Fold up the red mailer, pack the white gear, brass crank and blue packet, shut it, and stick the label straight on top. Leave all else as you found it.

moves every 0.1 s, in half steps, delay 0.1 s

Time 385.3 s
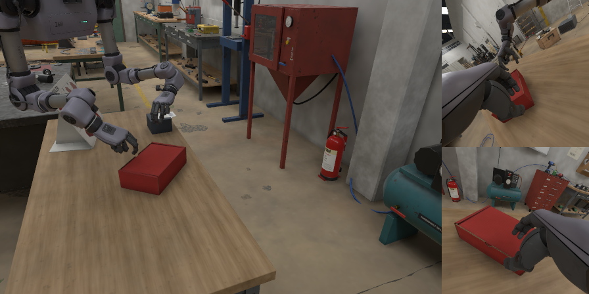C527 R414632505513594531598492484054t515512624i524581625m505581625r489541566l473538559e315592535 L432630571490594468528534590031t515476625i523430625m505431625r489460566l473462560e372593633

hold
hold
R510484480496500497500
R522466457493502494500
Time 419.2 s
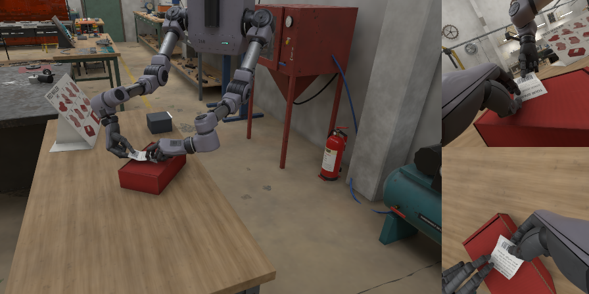C527 R416640512585547477448580472000t515537624i521552626m505550624r489540563l473538557e428587603 L442644507440579512580558518014t517461621i522440624m505424628r488457556l472460551e522597573

Lt499505502i500498501m500514496
Lt499506502i500498501m500513496
R501500502 Lt499505502
R501498502 Lt499506502i500499500
Lt499507502i500499500
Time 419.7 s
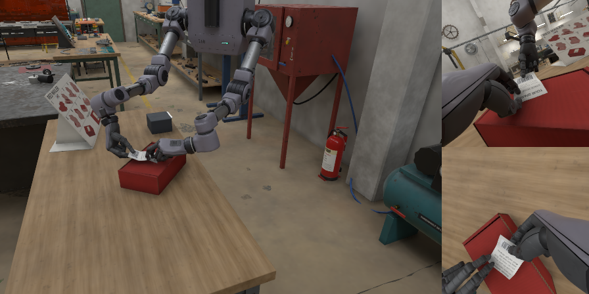C527 R416640512585547477448580472000t515537624i521552625m505550624r489541562l473538556e428587603 L442644507440579512580558518015t517461621i522438624m505424628r488457556l472460551e522597573

Ri500497499 Li500499500
Lt499505502m500513496
Lt499503502i500502500m500514496
Lt499500501i500503499m500515495
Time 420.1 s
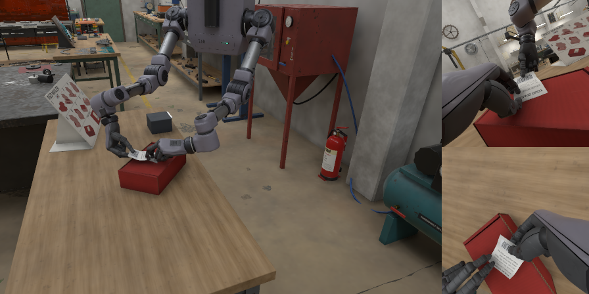C527 R416640512585547477448580472000t515538624i521552626m505550624r489541562l473538556e428587603 L442644507440579512579558518016t517461621i522437624m505425627r488457556l472460551e522597573

hold
Lt499502501i500501500
Lt499503501i500499500m500515496
Lt499504501m500514496
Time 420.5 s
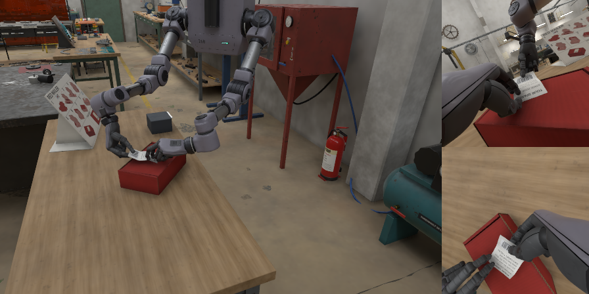C527 R416640512585547477448580472000t515538624i521552626m505550624r489541562l473538556e428587603 L442644507440579512580558518014t517461621i522439624m505424627r488457556l472460551e522597573

Lt499505502i500498500
hold
Lt499502501i500501500m500515495
L503512507t499500500i500502500m500516495
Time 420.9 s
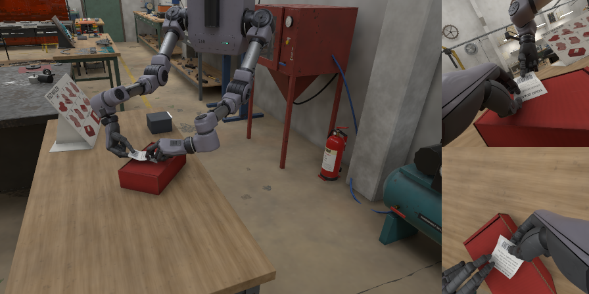C527 R416640512585547477448580472000t515538624i521552626m505550624r489541562l473538556e428587603 L442644507440579512580558518015t517461621i522438624m505424627r488457556l472460551e522597573

L503504507
L503492507
L505484506t499501501
R499500503 L509478500t499501500i500499500m500512496
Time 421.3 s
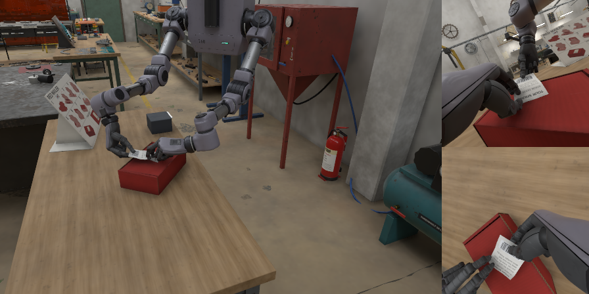C527 R416640512585547477448581472000t515538624i521552626m505551624r489541562l473538556e428587603 L442642508440579513580558518016t517465622i522440624m505428627r488457556l472460551e522598575

L512476497t499502501i500497501m500509497
L514478496t499504501i500496501m500508497
R494500501 L512486497t499505502m500507498r500501502l500501501
L510496498t499506501i500498500r500501503l500501502
